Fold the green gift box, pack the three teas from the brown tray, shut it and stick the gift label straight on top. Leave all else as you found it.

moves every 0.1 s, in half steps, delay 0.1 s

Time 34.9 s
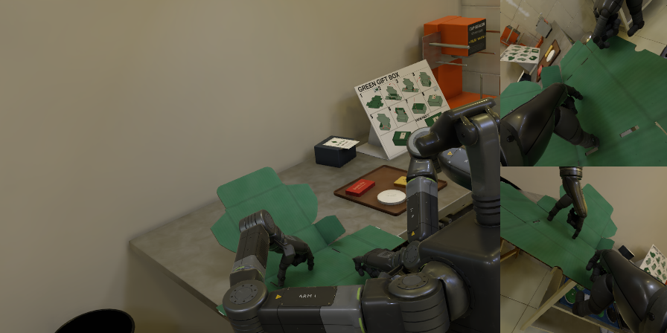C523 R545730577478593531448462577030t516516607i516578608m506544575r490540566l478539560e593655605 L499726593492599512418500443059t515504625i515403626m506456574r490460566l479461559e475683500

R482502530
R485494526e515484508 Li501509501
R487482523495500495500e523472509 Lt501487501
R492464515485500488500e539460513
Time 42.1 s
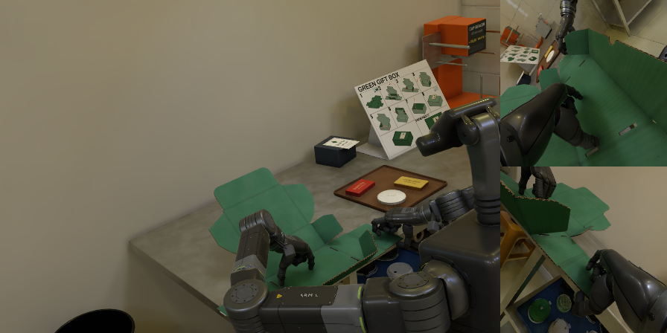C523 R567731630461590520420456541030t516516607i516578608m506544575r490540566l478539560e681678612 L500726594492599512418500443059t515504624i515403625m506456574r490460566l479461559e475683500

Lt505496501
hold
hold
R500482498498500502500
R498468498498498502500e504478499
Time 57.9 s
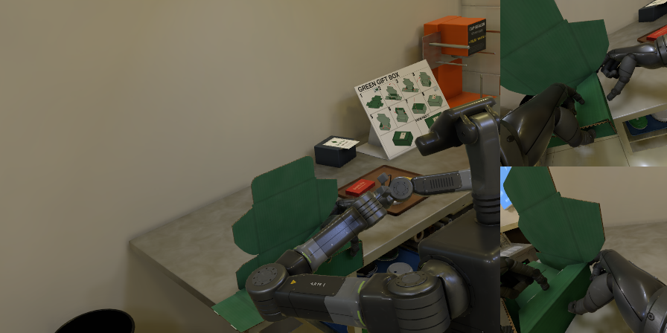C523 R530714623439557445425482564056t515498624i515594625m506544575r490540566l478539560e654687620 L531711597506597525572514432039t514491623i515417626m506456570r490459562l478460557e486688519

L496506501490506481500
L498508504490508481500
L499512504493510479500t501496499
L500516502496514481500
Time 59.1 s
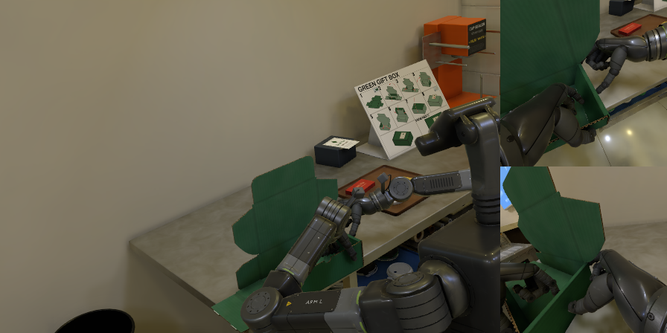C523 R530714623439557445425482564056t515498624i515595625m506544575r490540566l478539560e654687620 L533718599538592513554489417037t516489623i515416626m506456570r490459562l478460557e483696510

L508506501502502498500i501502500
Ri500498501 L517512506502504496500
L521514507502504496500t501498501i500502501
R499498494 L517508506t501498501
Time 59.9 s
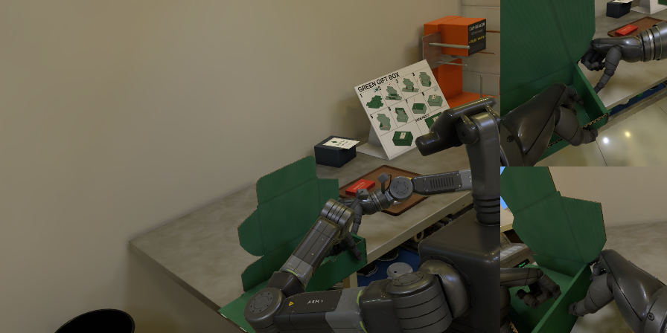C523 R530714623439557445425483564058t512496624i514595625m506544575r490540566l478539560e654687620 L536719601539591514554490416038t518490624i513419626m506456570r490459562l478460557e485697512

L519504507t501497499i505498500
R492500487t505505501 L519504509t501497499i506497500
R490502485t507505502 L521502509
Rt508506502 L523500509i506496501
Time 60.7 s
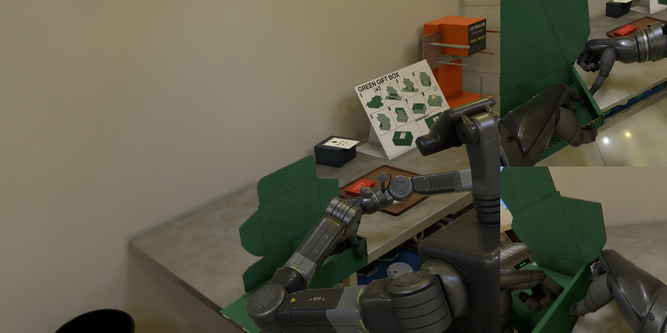C523 R530714623440557444425483563058t511496624i515595625m506544575r490540566l478539560e654688620 L539720602539591514554490417037t518489623i515417626m506456570r490459562l478460557e486697515

R490502487502502502500t511508502 L514516498
R491500489t510508502 L512512498t500498500
Rt511509502 L514514498t500499500i504499501
Rt511509501 Li504500501
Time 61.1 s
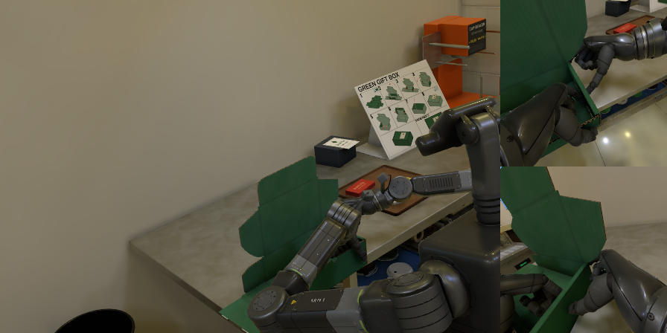C523 R530714623440557444424482563058t513497624i515595625m506544575r490540566l478539560e654688620 L539722602539591514554490417038t519488623i516414626m506456570r490459562l478460557e486698514

Ri500500501
Rt512510501 Li504501500
Li504502500
R499502496i500498500 L519506507
R509500505t513511501i500497500 L530506516t499499500
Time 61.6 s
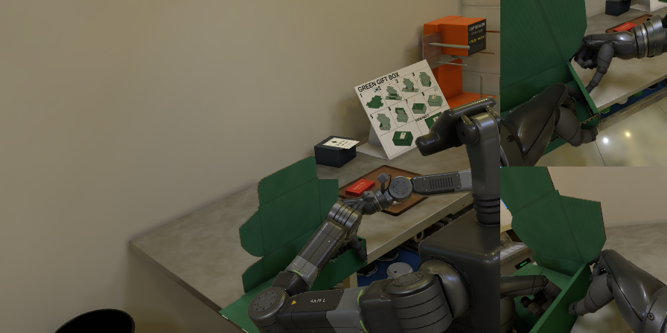C523 R530714623440557444424482563059t513496624i515597626m506544575r490540566l478539560e654688620 L540722602539591514554490417038t519489623i516414626m506456570r490459562l478460557e486699514

R526500517 L547504528i504503501
R539498527t512511501 L560504538
R548498534i500498500 L569504545
R553498541t512511501 L576504550t500499500i504503500e551496559
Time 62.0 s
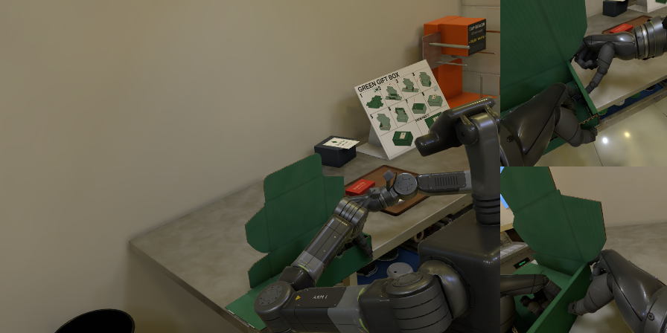C523 R536715627440557444424482563058t515497624i515596625m506544575r490540566l478539560e659691618 L545722606539591514554490417038t518489623i515415626m506456570r490459562l478460557e491699520

R557498544t512512501 L580504553e557494562
R555498541500502500500 L578504550i504504500e559494558
R550496537 L573504546e558496550
R542496532 L563502540502504498500
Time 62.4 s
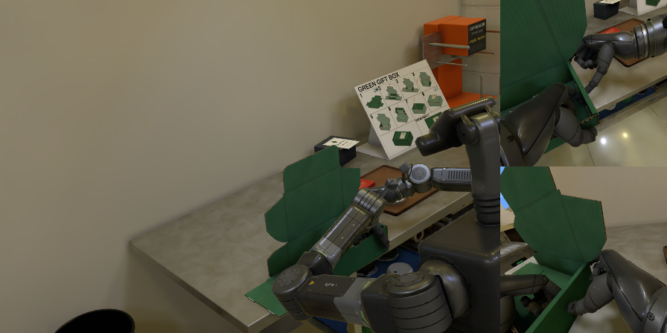C523 R549715638440558444424482563057t516497624i515595625m506544575r490540566l478539560e666693616 L559723617539591514554489417038t518489623i515416626m506456570r490459562l478460557e501697532

R531496522 L554502533t501499500i505504501
R520496515498502502500t511513502 L543502524e531488526
R509496505 L530502514e518486516
L519502507
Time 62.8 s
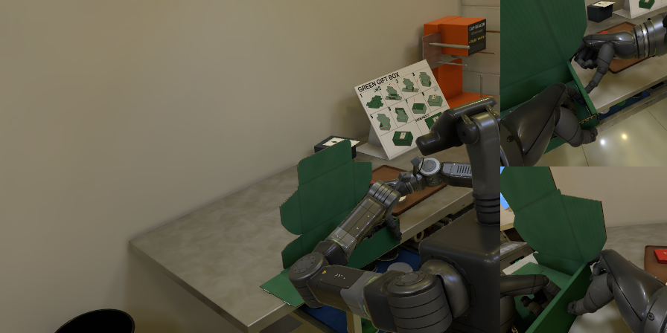C523 R558715645440557444424482562057t515497624i515595625m506544575r490540566l478539560e670693614 L568723624538591514555490417038t519489623i515416626m506456570r490459562l478460557e510695539

Ri501498501
Rt511513501
hold
R500494502t510513501 L507498489
R511492522 L500494472
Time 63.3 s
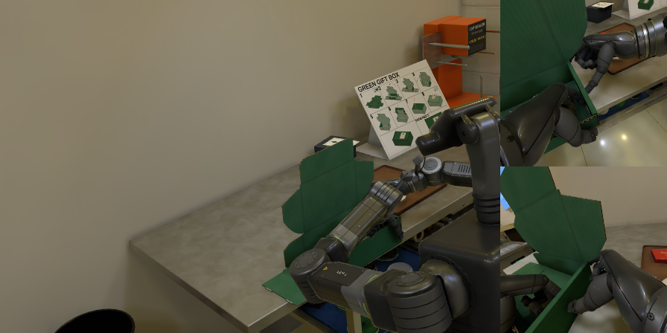C523 R559715646440557444424482562057t515498625i515596625m506544575r490540566l478539560e670693614 L569723625538591515555490417037t519489623i515417626m506456570r490459562l478460557e510694540

R524488531t508511500e504490501 L492482467i504504500
R533484526t498499500i499501500 L487466474t497500501
R539474507t492491499 L488444480t496504501i497495499m500500502r500500502l500500501
R540466487t491489499 L492426481t496507501i495492499m500500503
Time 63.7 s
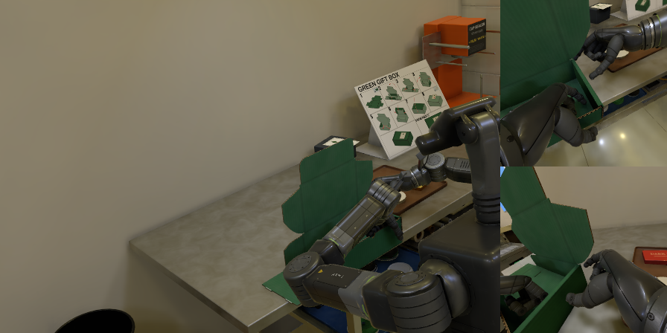C523 R564713651440557444424482563044t524510625i516594626m506544575r490540566l478539560e671691614 L567719620540591514553490416035t519488623i520420626m506456570r490459562l478460557e507694538

R544456473502500498500i500501499 L490416483t498507501i496492499m500500504r500500502l500500502
R545452467504500499500t497495499i500501499 L486420482500502500500i498495499r500501502l501501502e488454502
R536458470511498495500t499497500i500502500 L477434479500508502500t500499497i499502492
R523468479518496488500 L465450473501514504500t500496492
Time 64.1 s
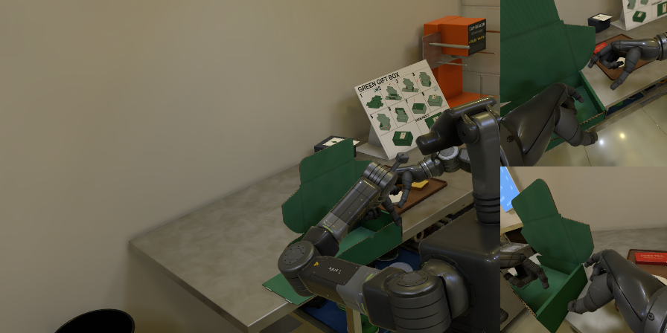C523 R572706648440558445425482563055t516499625i515595626m506544575r490540566l478539560e681686610 L566706617540591514553490416046t515495624i516412625m506456573r490459565l478460558e504686538

R510476485529492482500 L448464465501522506500t500496493i500503493
R502478488540490475500 L431472457503530508500t500497496i500501498
R500476486550488470500 L418474449505536511500t500494500i501507498m500500499r500500499l500500499
R500474482557486467500 L412476446504538513500t499500498i500500499m500500501r500500501l500499500
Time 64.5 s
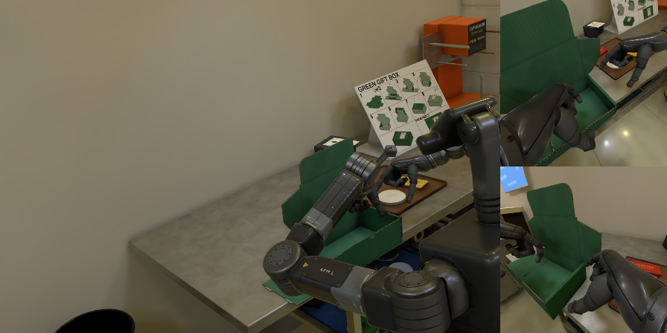C523 R576701645450575456419479555058t515497625i515597626m506544575r490540566l478539560e684681610 L555696610537592509540493408040t515491617i515416617m506456574r490460566l479461560e495682531

R500476482561486464500 L414476447504540515500t499501498l500500501
R500478484561486464500 L418476449502538512500t500503498m500500501r500500501l500500501
R500478484563486464500e480472512 L427478454503534510500e461490443
R500480482561486464500 L442482462503526508500
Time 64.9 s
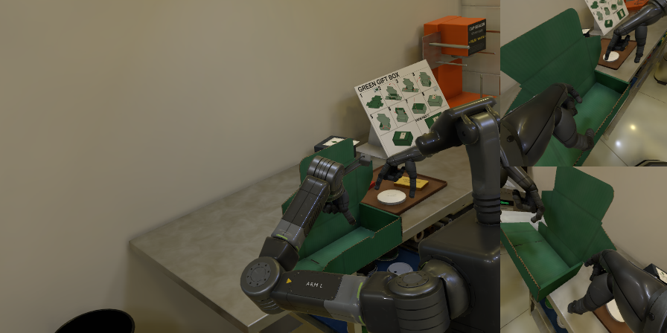C523 R577697643475596489409481538058t515497625i515597626m506544575r490540566l478539560e681676612 L536691599530595503513499401039t515490615i515416616m506456575r490460567l479461560e483682517

R502482482561486466500 L463488475501516506500
R502484482559486465500 L483494488
R502486486550488470500 L496498498500502500500
R502488488539492477500
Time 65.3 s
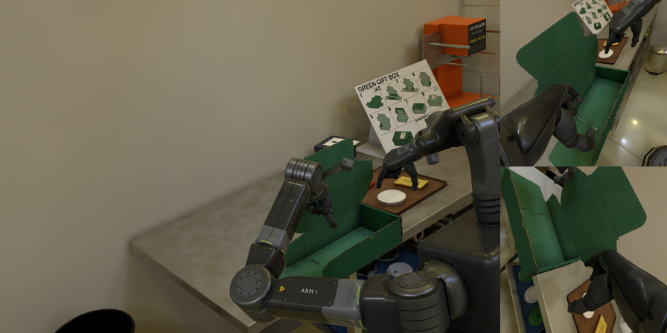C523 R579694641497596526403490524058t515497625i515597626m506544575r490540566l478539560e677672614 L528689594526597500500500400040t515491615i515416616m506456575r490460567l479461560e479681510

R501492490524496485500
R499496494511498493500
hold
hold
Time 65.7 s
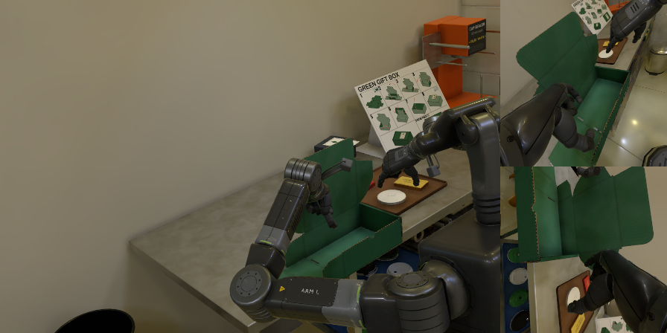C523 R579692640509587549402500518058t515497625i515597626m506544575r490540566l478539560e674670616 L528689594526597500500500400040t515491615i515416616m506456575r490460567l479461560e479681510

hold
R501496496 L501498496
R497498494498496500500 L497500496500496498500
R479500479494482499500 L479502491503484490500
R458502462488466496500 L462502485507470481500
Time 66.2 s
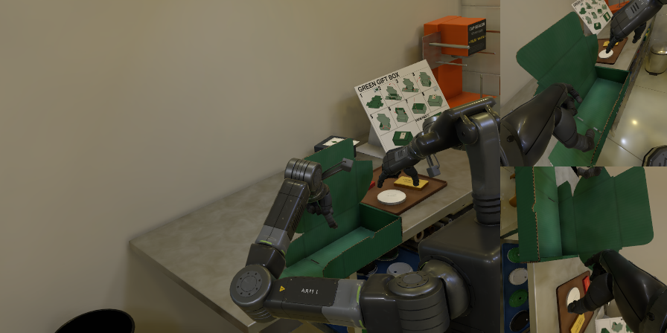C523 R579692640508587549401500517058t515497625i515597626m506544575r490540566l478539560e674670616 L528689594526596500500500400040t515491615i515416616m506456575r490460567l479461560e479681510

R440504448484452496500 L444504479510456471500
R431506439480444495500e449500518 L435508475512450467500
R428506436478440495500 L435510475513448465500
R431506441478442497500 L440512478512452467500
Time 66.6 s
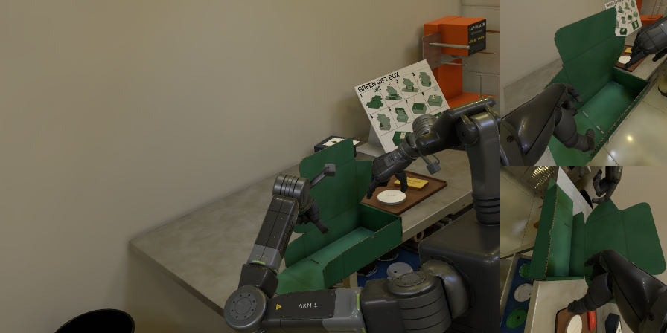C523 R567693630497592540401503485058t515497625i515597626m506544575r490540566l478539560e666671619 L518690591541590516530504405040t515491615i515416616m506456575r490460567l479461560e475687498

R442510450482452498500 L441520486510462469500
R456518464486462498500 L440532496512476469500
R469532478492474499500 L436550508514496468500
R479548491494482499500 L431568517516510468500
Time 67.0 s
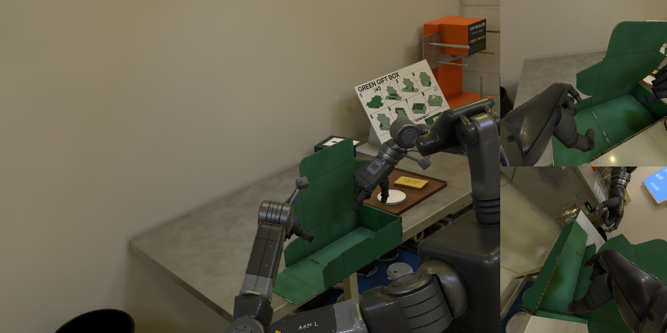C523 R554696620487596525413501450058t515497625i515597626m506544575r490540566l478539560e653673622 L505694590554576536555501417040t515491615i515416616m506456575r490460567l479461560e474695484

R486568500498488500500 L430576523518518468500
R491580509500490500500e498532498 L438570524518520472500
R495580509500492500500 L451558522515516478500
R497572508500494500500 L467544518510512483500
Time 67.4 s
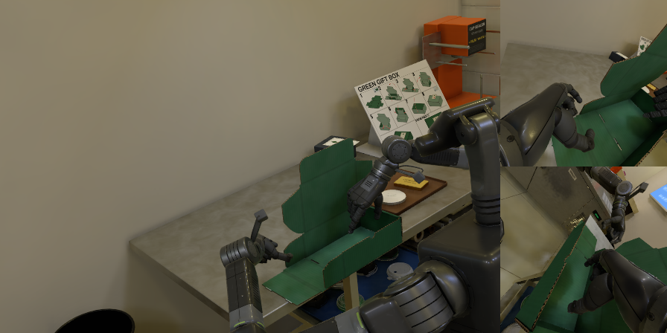C523 R551708619485597521418500442058t515497625i515597626m506544575r490540566l478539560e650680622 L493707594571559538547499412040t515491615i515416616m506456575r490460567l479461560e478707481

R498554504500496502500 L490526517507508489500
R499540504 L512514518505504495500
R500528502 L529504522502502498500
R500524500 L541500523
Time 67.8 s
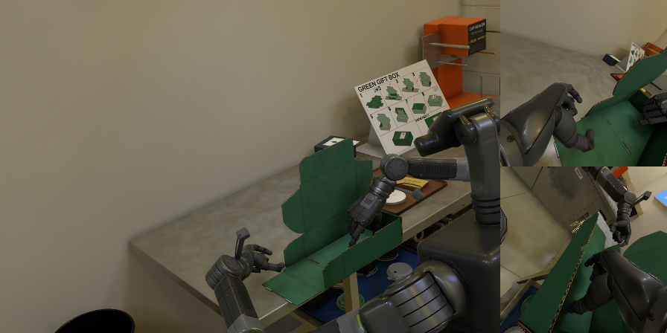C523 R549723621484597520421500439058t515497625i515597626m506544575r490540566l478539560e650686621 L488715598581547535540500408040t515491615i515416616m506456575r490460567l479461560e482712486

R498522502 L543496524
R500520502 L542496520
R502520502t500508501i501495501m500500499r500500499l501500499 L538498503500496500500
Rt500516502i501486502m500500497r500500497l501500497 L536502485500492500500e494502467
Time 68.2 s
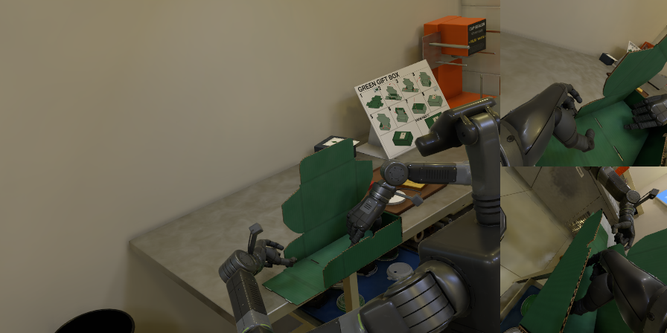C523 R549726621484596521421500439060t515495624i515597626m506544575r490540566l478539560e650687621 L496715603581547535539500408040t515491615i515416616m506456575r490460567l479461560e483713490

R502520502498498498500t501525502i502478502 L536502474498488500500
Rt501524502m500500497r500500497l501500497 L540500475500484500500
Rt502522501m500500497r500500497l501500497 L545500480500482500500
Rt503517500i502483501m500500497 L548500484500480500500
